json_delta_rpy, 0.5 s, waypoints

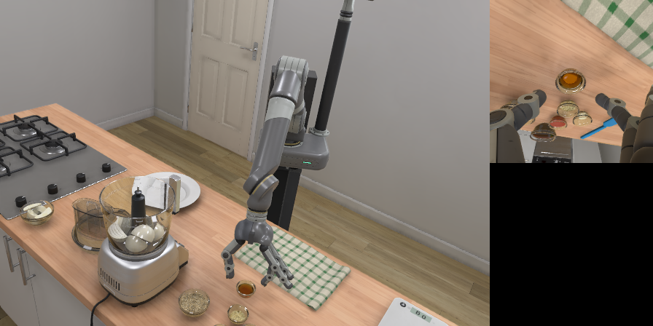R 745 -110 74, 34 0 -94, 14 99 5, 80, tips 0 -53 176, 30 122 159, 0 50 178, -30 122 159. Camera 1639 -170 957, -87 1 -49, -6 99 12

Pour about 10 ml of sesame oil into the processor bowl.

{"arm": {"position": {"x": 0.0, "y": -0.2, "z": -37.9}, "thumb": {"thumb_x": 0.0, "thumb_y": -0.1, "thumb_z": -0.1}, "index": {"index_x": 0.0, "index_y": 3.1, "index_z": -3.1}, "middle": {"middle_x": 0.0, "middle_y": 0.4, "middle_z": 0.0}, "ring": {"ring_x": 0.0, "ring_y": 3.1, "ring_z": -3.1}}}
